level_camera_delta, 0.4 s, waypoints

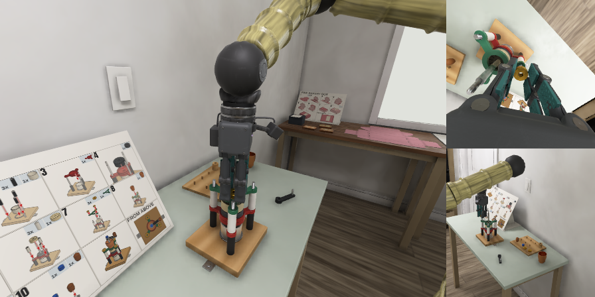R 29 226 368, 0 100 0, -20 0 -98, 25. Base. Camera 423, 1 35 94, 100 -3 0

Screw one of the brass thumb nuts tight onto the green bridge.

R501510499500500500490 B500500500
